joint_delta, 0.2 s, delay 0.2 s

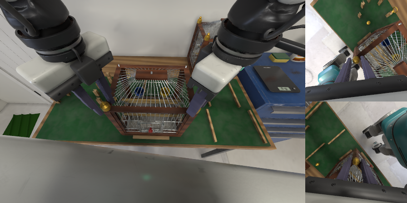R joints 105 33 -79 124 -69 98 -134, 307 -94 1083, 0 0 -100, -75 66 0, 34. L joints 147 43 -121 134 -53 74 138, 283 164 1083, 0 0 -100, 90 -45 0, 34. Torso joints 395. Base. Head 7 57. Camera 139 9 1350, 54 7 -84, 12 -99 0

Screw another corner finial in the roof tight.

R493495507497498510431480 L513494486499507491564480 B500500500 E500500
